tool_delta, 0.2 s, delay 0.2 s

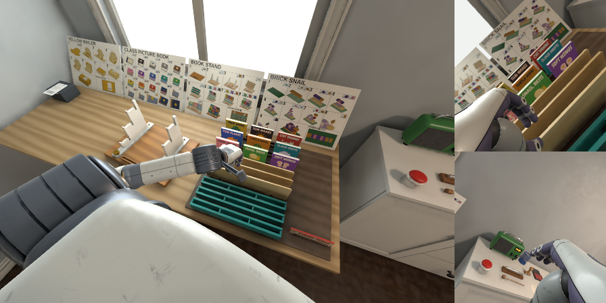R 594 373 47, 32 85 42, 50 -53 68, 96, tips 15 -12 123, 21 106 124, 4 106 125, -13 107 122, -28 104 102. L 25 593 382, 6 100 8, -55 10 -83, 22, tips 15 -28 125, 23 -65 125, 6 -65 126, -10 -40 66, -21 -39 59. Base. Head 37 52. Camera 751, 0 79 61, 100 0 0

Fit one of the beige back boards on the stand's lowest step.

R500500500500500500500t500500500i500500500m500500500r500500500l500500500 L545480519503496474499t500500500i500500500m500500500r500500500l501500500 B500500500
